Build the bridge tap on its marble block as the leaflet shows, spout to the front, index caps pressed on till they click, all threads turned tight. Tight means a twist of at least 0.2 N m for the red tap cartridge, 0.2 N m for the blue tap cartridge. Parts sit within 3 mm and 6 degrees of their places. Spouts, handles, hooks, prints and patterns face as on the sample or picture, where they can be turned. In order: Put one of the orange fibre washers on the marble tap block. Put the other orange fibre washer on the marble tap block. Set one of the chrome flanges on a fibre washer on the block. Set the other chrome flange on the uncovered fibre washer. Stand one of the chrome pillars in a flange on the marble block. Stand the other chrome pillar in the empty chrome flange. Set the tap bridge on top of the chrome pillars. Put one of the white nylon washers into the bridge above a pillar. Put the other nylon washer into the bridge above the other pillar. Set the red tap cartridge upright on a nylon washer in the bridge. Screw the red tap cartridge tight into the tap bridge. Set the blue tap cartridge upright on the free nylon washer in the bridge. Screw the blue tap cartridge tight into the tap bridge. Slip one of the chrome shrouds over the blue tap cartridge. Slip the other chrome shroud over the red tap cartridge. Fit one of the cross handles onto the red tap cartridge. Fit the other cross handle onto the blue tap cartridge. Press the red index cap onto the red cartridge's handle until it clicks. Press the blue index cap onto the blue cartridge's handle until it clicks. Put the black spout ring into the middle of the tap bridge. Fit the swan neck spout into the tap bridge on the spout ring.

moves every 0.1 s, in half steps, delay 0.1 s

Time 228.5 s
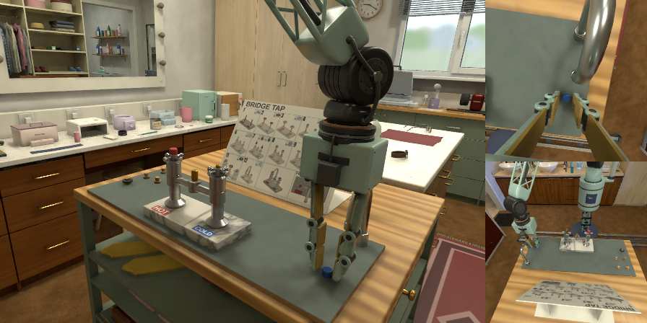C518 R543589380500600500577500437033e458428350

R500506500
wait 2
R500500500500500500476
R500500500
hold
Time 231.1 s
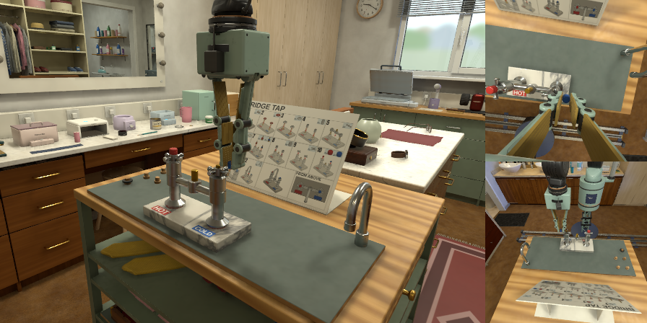C518 R494547411502600499577498437019e419386363

R471504519
R489508509
hold
hold
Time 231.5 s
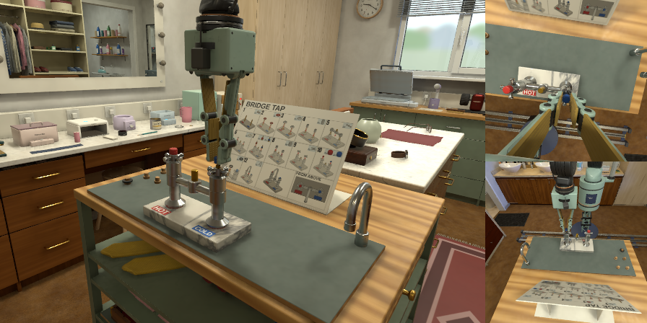C518 R488547415500600499577499437019e415384366

hold
R499506499
R499510499
R500512500
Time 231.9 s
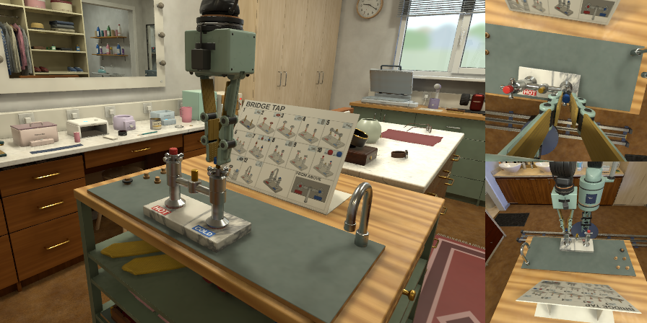C518 R488548415500600500577500437019e415384366

R499510501
R499514501
R500516500
R500520500
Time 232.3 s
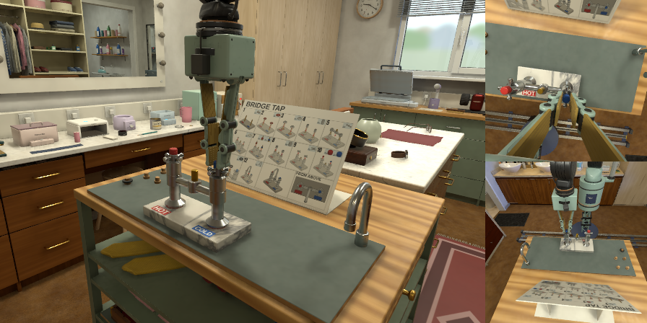C518 R488550415500600500577500437019e416385366

R500524500
hold
R500524500
hold
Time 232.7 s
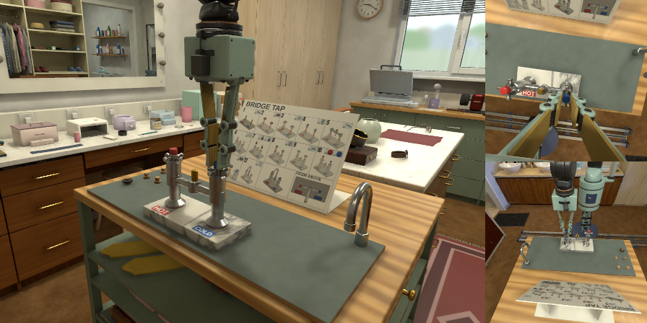C518 R488550415500600500577500437019e416386366

hold
R500512500
R500504500500500500513
R500502500
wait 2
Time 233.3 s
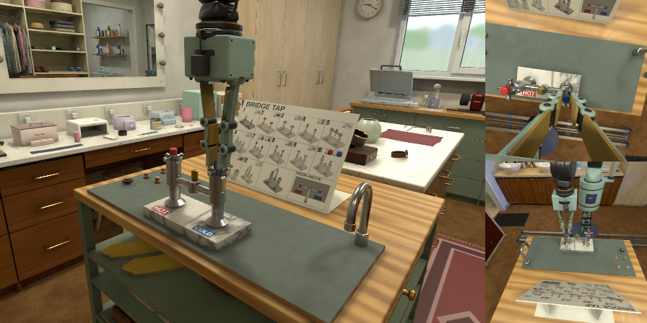C518 R488550415500600500577500437019e416385366

hold
hold
hold
R499482501500500500514
R492464506
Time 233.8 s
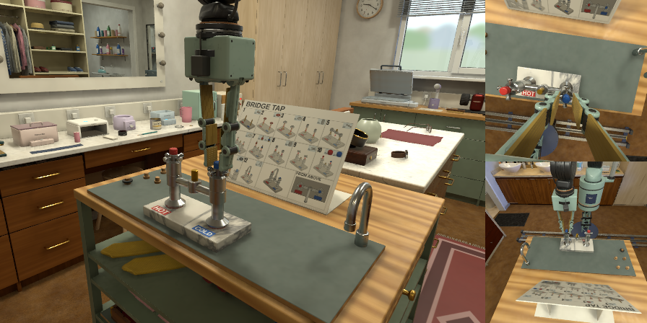C518 R488550415500600500577500437032e416385366

R468446528
R444446554
R423458576
R415476582
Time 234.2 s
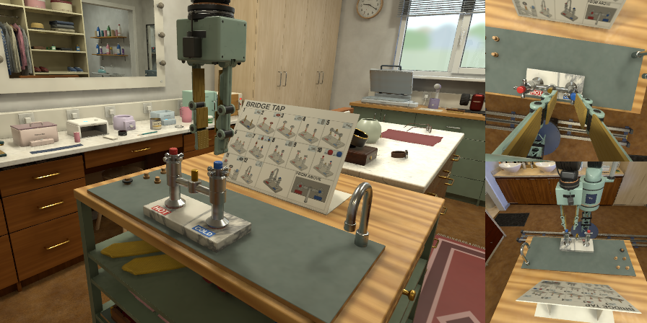C518 R482541421501600500577500437046e409380367

R412492585
R410498586
R410500586
R410502586
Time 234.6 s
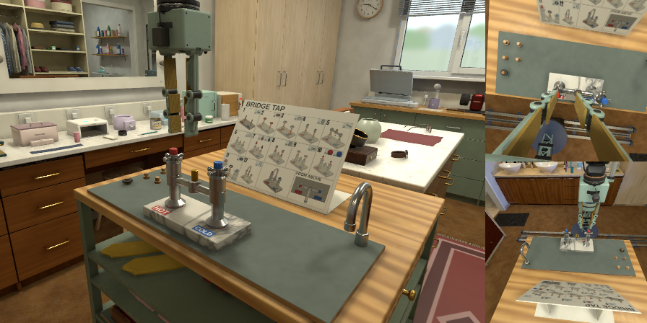C518 R463537438502600499577498437046e397377376

R410504586
R410508586
R415524584
R417540579
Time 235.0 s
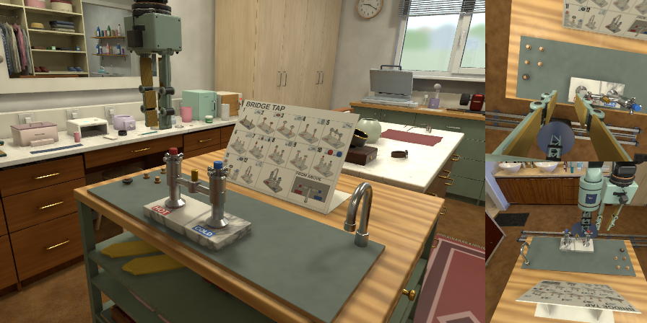C518 R444538456502600499577498437046e387378386

R427564571
R432582563
R441594557
R445598553
